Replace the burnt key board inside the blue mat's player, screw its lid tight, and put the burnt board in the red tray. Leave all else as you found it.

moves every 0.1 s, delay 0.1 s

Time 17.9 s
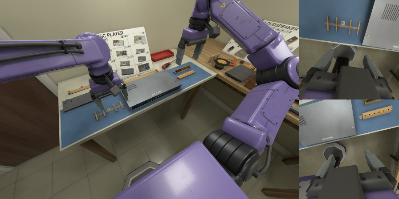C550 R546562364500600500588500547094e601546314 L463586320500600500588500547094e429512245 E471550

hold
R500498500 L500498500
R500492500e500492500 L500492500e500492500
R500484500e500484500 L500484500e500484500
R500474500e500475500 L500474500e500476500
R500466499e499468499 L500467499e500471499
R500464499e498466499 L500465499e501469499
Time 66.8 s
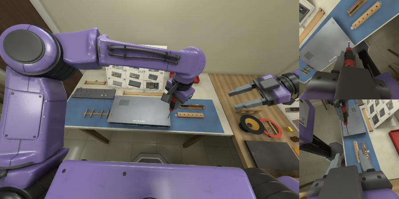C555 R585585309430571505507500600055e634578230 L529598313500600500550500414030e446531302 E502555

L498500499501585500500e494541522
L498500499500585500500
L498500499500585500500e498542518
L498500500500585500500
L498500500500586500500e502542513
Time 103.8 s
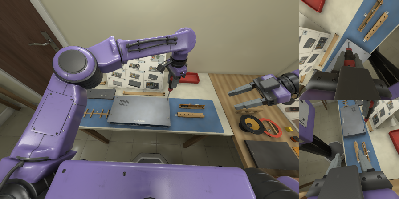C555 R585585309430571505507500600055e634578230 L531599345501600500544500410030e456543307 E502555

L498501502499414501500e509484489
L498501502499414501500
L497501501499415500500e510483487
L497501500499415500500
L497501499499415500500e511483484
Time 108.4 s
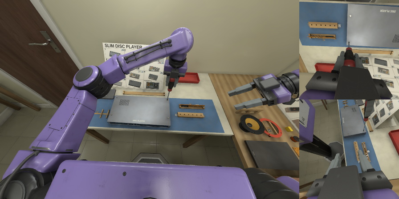C555 R585585309430571505507500600055e635578230 L530599345500600501400500510030e454562314 E502555

L503501500499415500500
L503501500499415500500e503475493
L503501501499414500500
L502501501499414500500e504476491
L502501502500414500500
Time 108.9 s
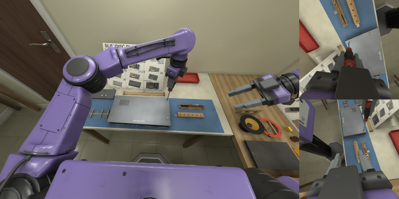C555 R585585309430571505507500600055e634578230 L531599345500600500448500415030e454552311 E502555

L501501503500414500500e506477489
L501501503500414500500
L500501503500414500500e508478488
L499501503500415500500
L499501503500415500500e508482489
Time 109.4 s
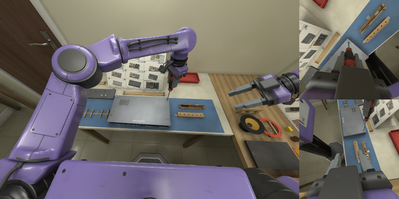C555 R585585309430571505507500600055e634578230 L531599345501600500555500416030e456542307 E502555

L498501502499415500500
L498501502499414500500e509484488
L497501501499414500500
L497501500499414500500
L497502499499415500500e513482483
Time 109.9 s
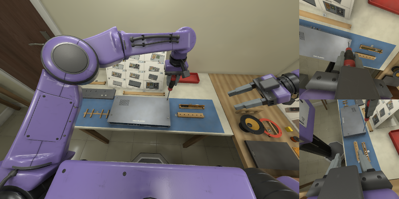C555 R585585309430571505507500600055e634578230 L531599346501600500600499502030e459535302 E502555

L498502499499419500500
L499502499499439501500
hold
L500502500500484501500
hold
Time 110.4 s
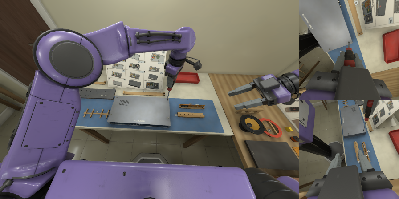C555 R585585309430571505507500600055e634578230 L530599346500600500556500583030e464529296 E502555

hold
hold
L499498500500501500500
L500495500500505500500
L500495500500525500500e493504507
L501495500500548500500e490510512
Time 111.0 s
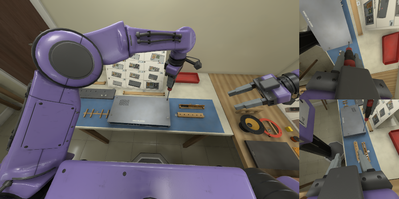C555 R585585309430571505507500600055e634578230 L530599346500600500553500585030e464529296 E502555

L502497500500567500500e487515517
L502499500500577500500
L502499501500581500500
L503500499500582500500e490520516
L502499499500582500500
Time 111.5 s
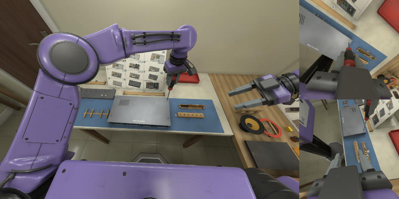C555 R585585309430571505507500600055e634578229 L531598346500600500598500522030e460534301 E502555

L502500498501582500500
L501499498500582500500e491521513
L501500498500582500500
L500500497500582500500e492525514
L499500498500582500500
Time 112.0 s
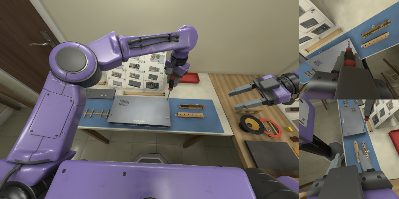C555 R585585309430571505507500600055e634578230 L531597345500600500565500424030e457541306 E502555

L499500497500582500500
L499500497501582500500e494524510
L498500497501582500500
L498500498500582500500e495528509
L497499500500582500500
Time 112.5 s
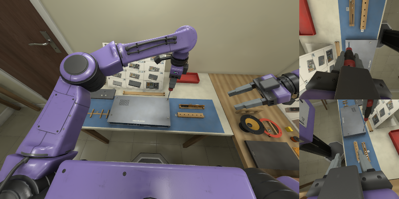C555 R585585309430571505507500600055e634578230 L531598344500600500464500407030e455550310 E502555

L497500500500582500500e498528507
L497500500500582500500
L497500500500582500500e502529505
L497499501500582500500
L498500501500579500500
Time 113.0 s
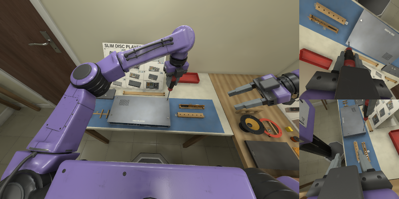C555 R585585309430571505507500600055e634578229 L530597344500600500401500487030e454560313 E502555

L498503501500559500500
L499506501500531500500e502515501
L500506500500491500500e498506500
L501504499500458499500e495493500
L502503498500434499500e495482499
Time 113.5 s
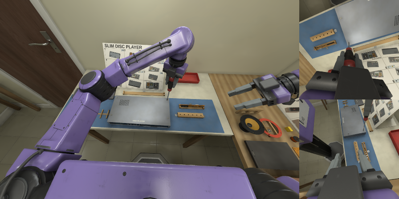C555 R585585309430571505507500600055e634578229 L529598345500600500415500553030e455567314 E502555

L502502498499423499500
L503501498499419500500e498474496
L503501499499418500500
L503501500499418499500e501475495
L503501501499418499500
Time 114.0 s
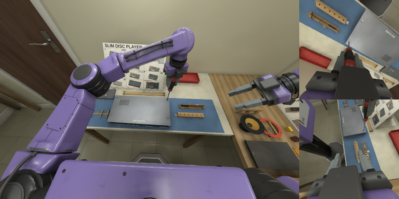C555 R585585309430571505507500600055e634578230 L530599344500600501408500462030e454558313 E502555

L503501502499418499500e503477493
L503501503499418499500
L502501503499418500500e505477491
L502501503500418500500
L500501503500417500500e506478490
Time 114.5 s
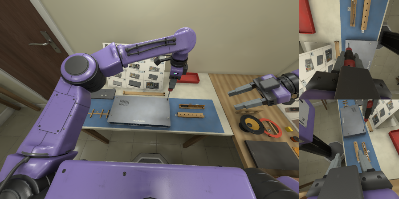C555 R585585309430571505507500600055e634578230 L531599345500600500489500401030e455549310 E502555

L500501503500417500500
L499501503500417500500
L498501503500418500500e508479487
L498501502500418500500
L497501502500418500500e508482487
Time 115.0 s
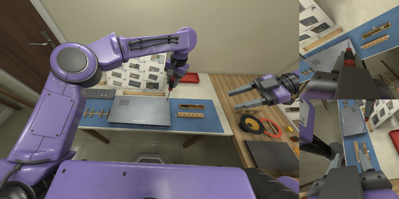C555 R585585309430571505507500600055e634578230 L531599346501600500583500444030e458540305 E502555

L497501501499418500500
L497501500499418500500
L497501500499418500500e511482484
L497501499500422500500
L498501499500441500500
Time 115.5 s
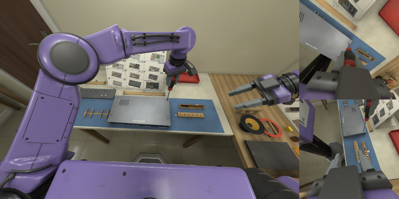C555 R585585309430571505507500600055e634578230 L530599346501600500589499546030e461532300 E502555

hold
hold
hold
hold
hold
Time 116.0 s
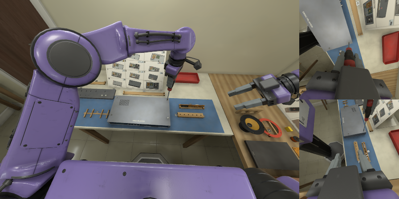C555 R585585309430571505507500600055e634578230 L530599346501600500554499584030e463529296 E502555

L500498500
L499494500
L496486501500506500500
L492479501500513500500
L482478501500529500500e478496505
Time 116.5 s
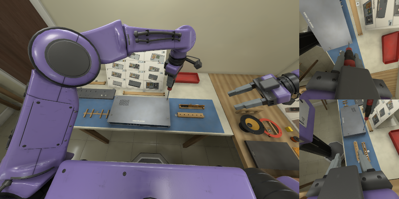C555 R585585309430571505507500600055e634578229 L529598346500600500554500584030e463529296 E502555

L472483502500546500500e466497509
L462489503500561500500e454501514
L456494503500570501500e447505515
L452497502500575501500e444510516
L451499502500578501500e443515515
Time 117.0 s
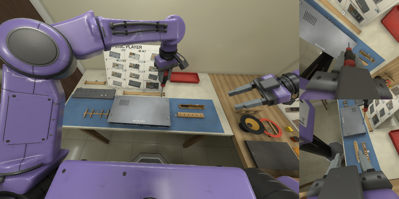C555 R585585309430571505507500600055e634578229 L518592347501600500595499532030e450528299 E502555

L451499502500579500500e443519513
L451499501500579500500e445523511
L450499501500579501500e446526508
L449499500500579501500e448529506
L449500501500579501500e450531503
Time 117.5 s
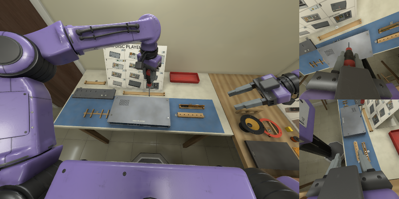C555 R585585309430571505507500600055e634578229 L499591348501600500576500435030e429534304 E502555

L448500500500579501500e452532500
L448500501500579501500e454533497
L447500500500579501500e457533495
L447499501500579501500e460534493
L447500501500579501500e462535491
